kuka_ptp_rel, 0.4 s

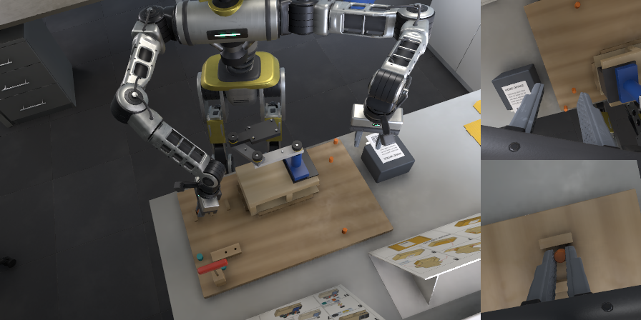R joints 89 9 -126 75 -96 71 141, 494 -118 39, 12 -34 -93, -94 -33 0, 13. L joints 110 68 -97 97 99 -100 20, 430 365 302, 1 0 -100, -17 -98 0, 42. Torso joints 439. Base. Camera 980 135 1109, -53 -10 -84, -3 99 -10

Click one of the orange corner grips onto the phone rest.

R: PTP_REL {A1 3.21, A2 0.51, A3 1.55, A4 3.15, A5 1.53, A6 2.62, A7 0.69}
R: GRIP(0.0)
